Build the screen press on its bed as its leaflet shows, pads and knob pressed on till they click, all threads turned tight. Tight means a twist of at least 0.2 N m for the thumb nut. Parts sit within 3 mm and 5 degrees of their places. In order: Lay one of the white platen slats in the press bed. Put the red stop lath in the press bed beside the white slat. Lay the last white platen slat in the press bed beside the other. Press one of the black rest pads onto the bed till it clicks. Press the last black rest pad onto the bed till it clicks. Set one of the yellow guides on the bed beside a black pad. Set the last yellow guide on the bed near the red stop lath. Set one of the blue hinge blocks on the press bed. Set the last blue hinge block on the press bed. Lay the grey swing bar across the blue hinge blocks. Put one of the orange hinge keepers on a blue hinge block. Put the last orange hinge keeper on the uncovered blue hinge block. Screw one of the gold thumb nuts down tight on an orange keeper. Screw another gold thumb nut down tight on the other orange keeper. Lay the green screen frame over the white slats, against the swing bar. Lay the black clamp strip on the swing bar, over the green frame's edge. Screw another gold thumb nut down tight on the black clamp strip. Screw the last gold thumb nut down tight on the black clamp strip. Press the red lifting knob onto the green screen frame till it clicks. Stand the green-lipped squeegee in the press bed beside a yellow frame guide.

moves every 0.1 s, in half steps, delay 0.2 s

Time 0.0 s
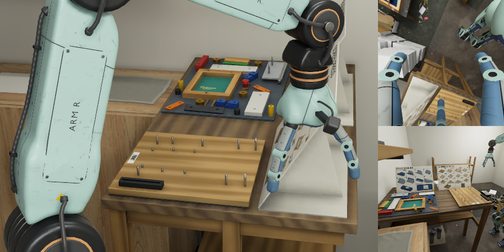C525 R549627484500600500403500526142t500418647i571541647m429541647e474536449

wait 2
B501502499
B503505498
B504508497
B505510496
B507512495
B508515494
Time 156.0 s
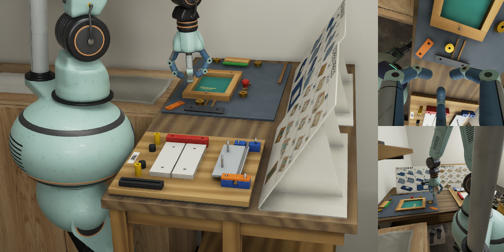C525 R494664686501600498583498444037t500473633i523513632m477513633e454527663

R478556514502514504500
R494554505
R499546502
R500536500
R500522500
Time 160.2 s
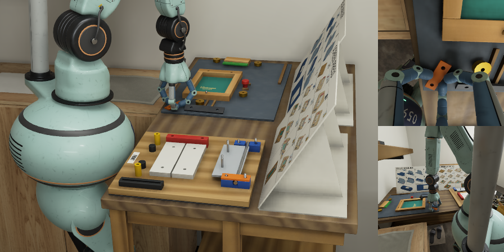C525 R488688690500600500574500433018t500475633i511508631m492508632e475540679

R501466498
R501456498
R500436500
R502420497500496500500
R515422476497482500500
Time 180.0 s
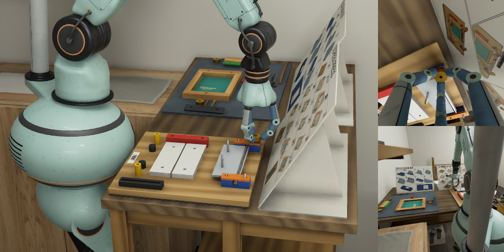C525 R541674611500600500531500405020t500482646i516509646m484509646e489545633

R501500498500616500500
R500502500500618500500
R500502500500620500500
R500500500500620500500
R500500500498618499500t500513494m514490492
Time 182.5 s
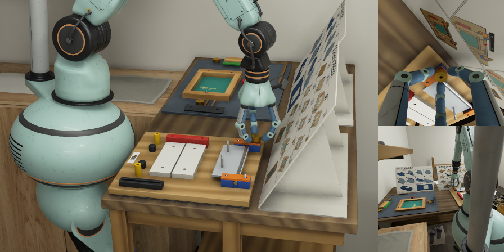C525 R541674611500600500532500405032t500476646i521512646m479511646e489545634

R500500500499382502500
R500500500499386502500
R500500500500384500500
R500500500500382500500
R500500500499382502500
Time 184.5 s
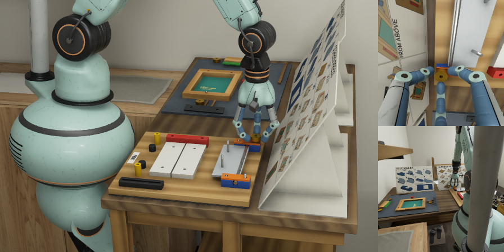C525 R541674611500600500422500563032t500476646i521512646m479511646e489545633

Rt500505500
Rt500499500i496498500m504498500
Rt500499500i501500500
Rt500501500i500499500m500501500
Rt500507498i494496497m506497497
Rt500511496i488493494m510494494
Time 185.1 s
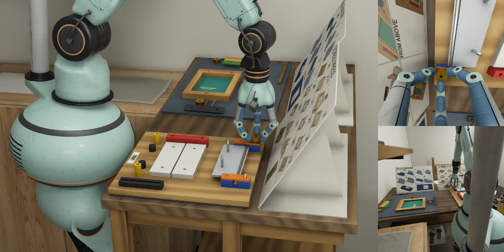C525 R541674611500600500422500563023t500480647i518510647m484509646e489545634

R500500500500508500500t500509496i489494495m509495495
R500500500500550500500t500509496i489494495m510494495
R499500502500594500500
R499500502500614500500t500509496i488494494m511493495
R499500502500618500500t500511495i486493493m512493494
R499500502500618500500t500512494i484493492m514492492
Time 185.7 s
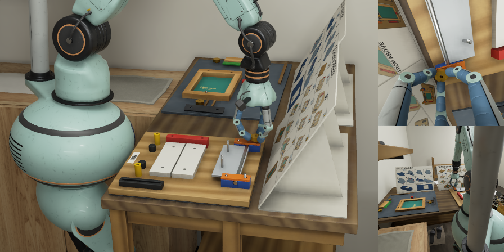C525 R541674611500600500460500592021t500481646i517509646m485509646e489545634

R499500502500618500500t500513494i484492492
R499500502500618500500
R499500502500618500500
R500500503501618498500
R500500503501618498500
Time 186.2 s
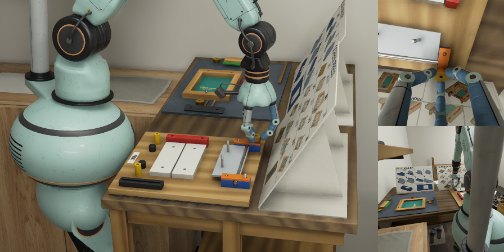C525 R541674611500600500565500576020t500481646i516509646m485508646e489545634

R502500501500618500500
R502500501500618500500
R502500501500620500500
R502500501501620498500
R502500501501618498500
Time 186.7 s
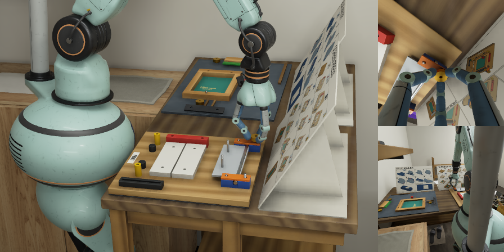C525 R541674611500600500597500476020t500481646i516509646m484508646e489545634

R502498501500618500500i485493493m515492492
R502500501500618500500
R502500501498618499500
R502500501498618499500
R500500500501618498500
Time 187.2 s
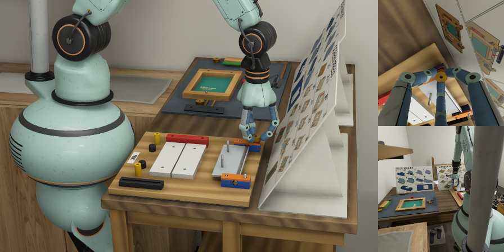C525 R541674611499600500520500402020t500482646i516510646m484509646e490545633

R500500500501620498500
R500500500500620500500
R500500500500618500500
R500500500500618500500
R500500500500618500500
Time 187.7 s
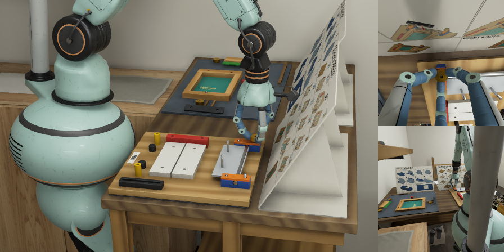C525 R541674611500600500421500439020t500482646i516510646m485509646e489545633

R500500500500610500500
R500500500500568500500i484492491
R499500502500524500500
Rt500510496i486494493m513493494
Rt500509496i488495494m511494495
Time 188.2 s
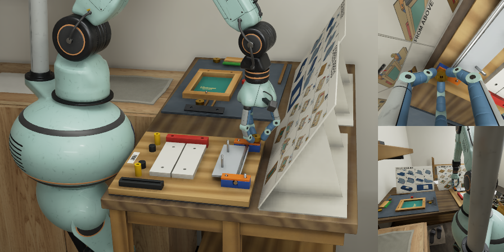C525 R541674611500600500402500520020t500482646i516510646m485509646e489545633

Rt500507497i490495496m509495496
R500500500500490500500t500503499i496498499m503498499
R500500500500474500500t500499500i501500500m499501500
R500500500500438500500t500497500i502501500m497502500
R500500500500404500500t500496500i503501500m497503500
R500500500500388500500
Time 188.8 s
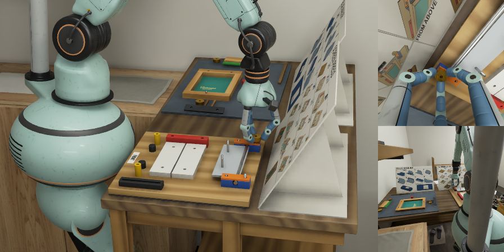C525 R541674611500600500400500505024t500480647i517511647m483509646e489545633

R500500500500384500500
R500500500500386500500
R500500500500384500500t500499500i501500500m499500500
R500500500500384500500
R500500500500384500500i501500500m499501500
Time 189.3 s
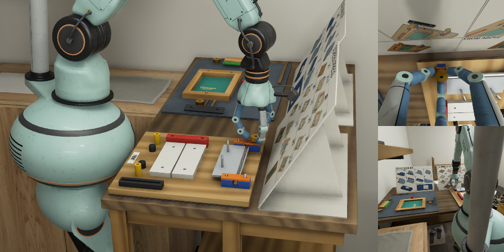C525 R541674611500600500447500415030t500477647i520512647m481511646e489545633

R500500500500384500500
R500500500499384502500
R500500500499384502500
R500500500500386500500
R500500500500386500500
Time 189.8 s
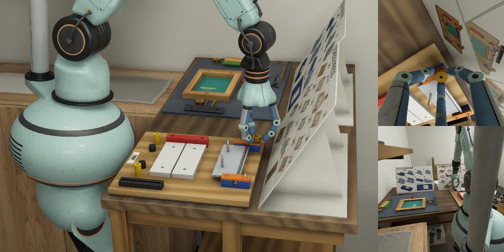C525 R541674611500600499552500414032t500476647i520512647m480512646e490545634

R500500500500384500500
R500500500502382501500
R500500500499384502500
R500500500499384502500
R500500500500384500500
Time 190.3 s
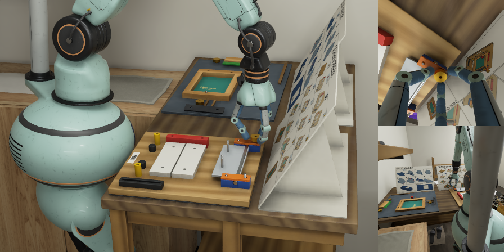C525 R541674611500600500600500506032t500476647i521512647m479512646e489545634

R500500500500384500500
R500500500500384500500
R500500500499384502500
R500500500499384502500
R500500500500386500500
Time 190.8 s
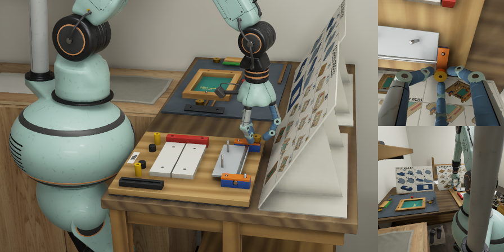C525 R541674611500600500540500592032t500476647i521512647m479512646e489545634

R500500500500384500500
R500500500500384500500
R500500500500392500500
R500500500500432500500
hold
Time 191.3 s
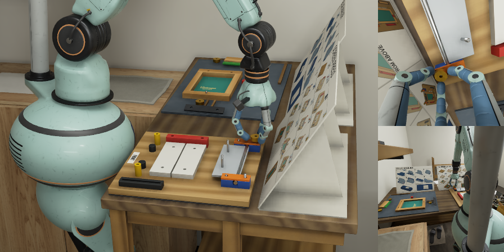C525 R541674611500600500437500578032t500476647i521512647m479512646e489545633

hold
hold
Rt500505500i495497500m504497500
hold
Rt500505500i495497500
Rt500505500i499499499m504498500
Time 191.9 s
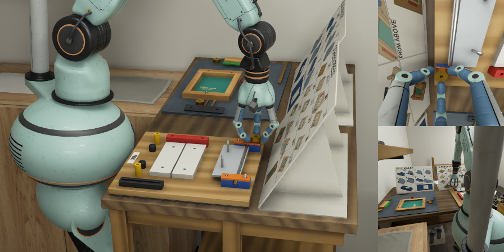C525 R541674611500600500423500564027t500479647i519511647m481511647e489545633

Rt500501500m504498500
Rt500503499i495497498m503498499
Rt500508496i488493495m508495495
Rt500511495i485491493m511493493
R500500500500526500500t500510495m511494494
R500500500500574500500i487492494
R500500500500606500500
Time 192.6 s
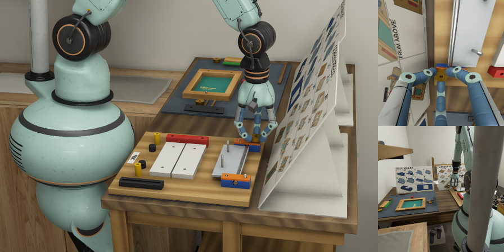C525 R541674611500600500425500566021t500482647i516509647m484509646e489545633

R500500500500616500500i486492493
R500500500500618500500t500512495i485491492m513493493
R500500500500618500500t500513494i483491491m514492492
R499500502500618500500i482490491m515491492
R499500502500618500500
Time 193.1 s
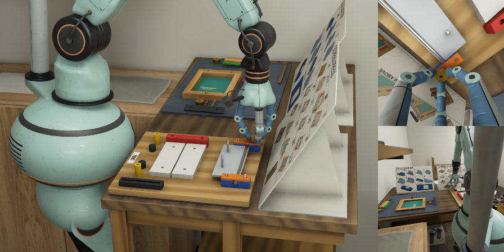C525 R542674611500600500515500599021t500482647i516509647m485509646e490545633

R499500502501618498500i483490491
R499500502501616498500
R499500502500618500500
R499500502500618500500
R499500502500618500500
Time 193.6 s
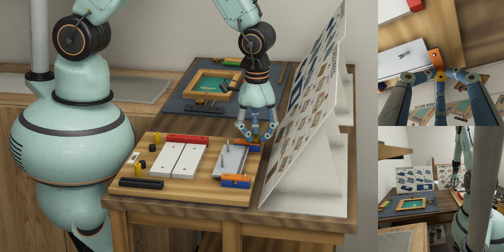C525 R541674611500600500591500540020t500482646i515509647m484508646e489545633

R499500502500620500500
R500500503500618500500t500513494i485489491m517492491
R500500503501620498500
R500500503501618498500
R502500501500618500500
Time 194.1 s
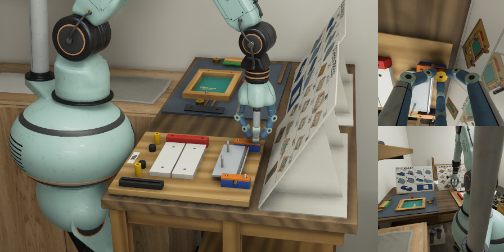C525 R541674611499600500577500436020t500482646i515510647m484509646e490545633

R502500501500618500500
R502500501498618499500
R502500501498618499500
R502500501500618500500
R502500501501618498500
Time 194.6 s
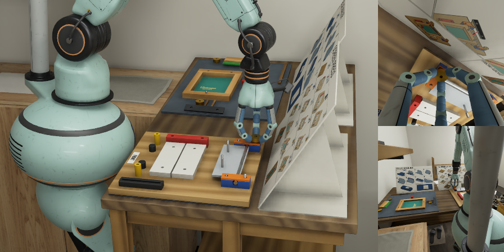C525 R541675611500600500465500406020t500482646i516509647m484509646e490545634

R503500500500618500500
R503500500500618500500
R502500501500618500500
R500500500498592499500
R501500498498544499500i482490490m514490491
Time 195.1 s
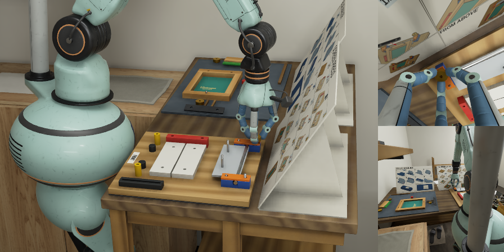C525 R541675611500600500402500479020t500482646i516509647m485510646e490546633

Rt500511495i485491492m512492493
Rt500509496i487492494m510493495
Rt500510495i486491492m512493493
R500500500500494500500t500505498i493495497m506496497
R500500500500486500500t500501500i499500500m501500500
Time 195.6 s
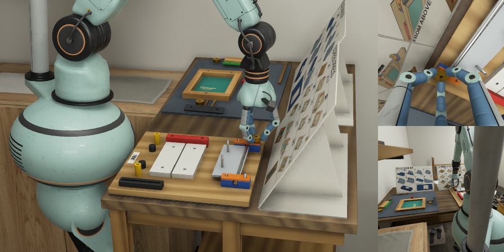C525 R541675611500600500402500521020t500482646i516509647m484509646e490545634

R500500500502458501500t500498500i502501500m498501500
R500500500502418501500t500496500i504502500m497502500
R500500500500394500500t500496499i504501499m497502499
R500500500500384500500
R500500500500382500500t500498500i502501500m498501500
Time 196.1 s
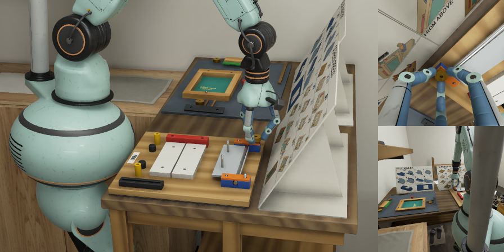C525 R541675611500600500403500477027t500479647i519512647m482510646e490545633

R500500500500384500500
R500500500500384500500
R500500500500384500500
R500500500500386500500
R500500500499384502500
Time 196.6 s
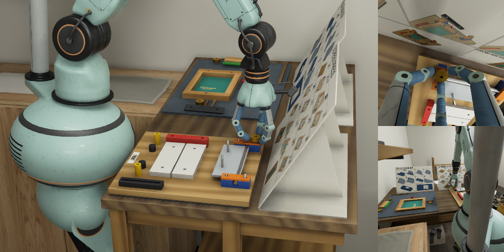C525 R541674611500600500477500403032t500476646i521512647m480512646e490545634

R500500500499382502500
R500500500502382501500
R500500500502384501500
R500500500500384500500t500499500
R500500500500384500500
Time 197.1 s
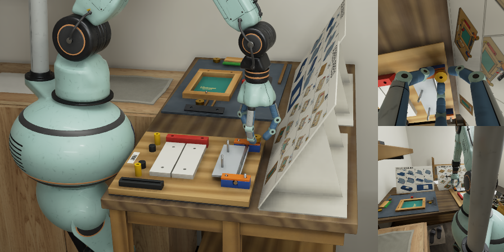C525 R541674611500600500569500427032t500476646i521512647m480512646e490545634

R500500500499384502500
R500500500499382502500
R500500500500386500500
R500500500500384500500
R500500500500384500500
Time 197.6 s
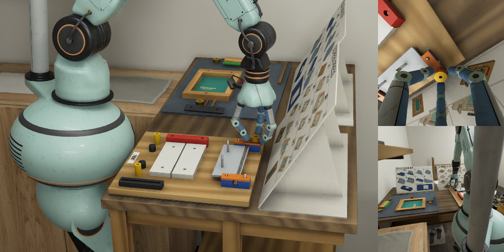C525 R541674611500600500592500539032t500475646i521512647m480512646e490545634

R500500500500384500500
R500500500499384502500
R500500500499384502500
R500500500500382500500
R500500500500384500500
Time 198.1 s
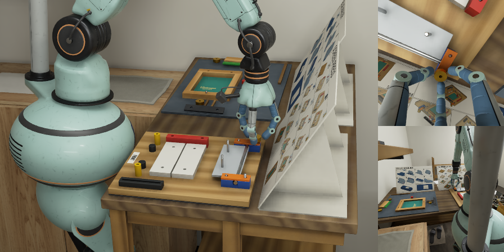C525 R541674611500600500507500600032t500475646i521512647m480512646e490545634

R500500500500384500500
R500500500500410500500
R500500500500456500500
hold
hold
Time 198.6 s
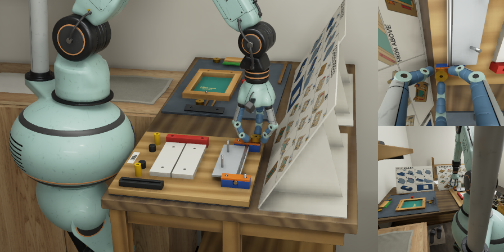C525 R541674611500600500423500564032t500475646i521512647m480512646e490545633

Rt500505500i495497499m503498500
hold
Rt500505500i495497500m503498501
Rt500505500i500500501m503498500
Rt500499500i501500500m504498500
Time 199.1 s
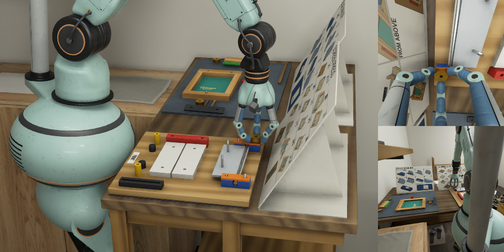C525 R541675611500600500422500563026t500480646i518511647m482510646e490545633

Rt500499500i500500499m504498500
Rt500504499i494497498m503498499
Rt500510496i488493495m508495495
R498502499500508500500t500511496i486492494m511494494
R500500500500550500500m511494494
R500500500500594500500t500510496
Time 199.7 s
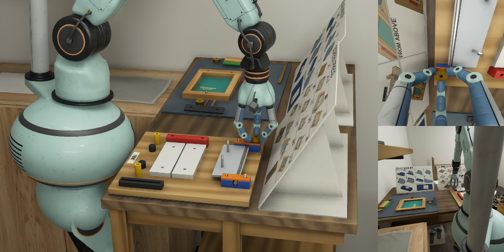C525 R541675611500600500423500563021t500481647i517510647m485509646e490545633

R500500500500614500500t500511495i487492493m512492493
R500500500500616500500t500512494i485491492m513491492
R500500500500618500500t500513494i484491491m514491492
R499500502500618500500t500514494i483491491
R499500502500620500500m514490492
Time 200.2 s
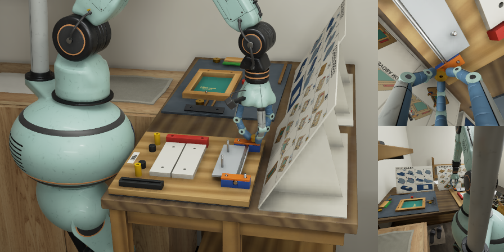C525 R542675611500600500503500600020t500482646i517510646m486509646e490545634

R499500502501618498500
R499500502501618498500
R499500502500616500500
R499500502500618500500
R499500502501618498500i486490492m516491491
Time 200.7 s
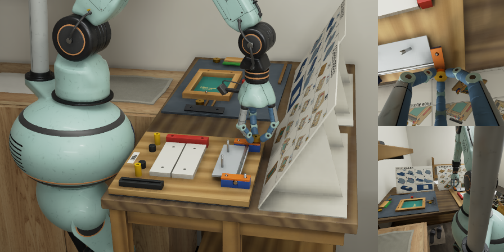C525 R541675611500600500586500551020t500482647i515510646m485508646e490545633

R499500502501620498500
R500500503500618500500
R500500503500618500500
R502500501501618498500m514491492
R502500501501620498500
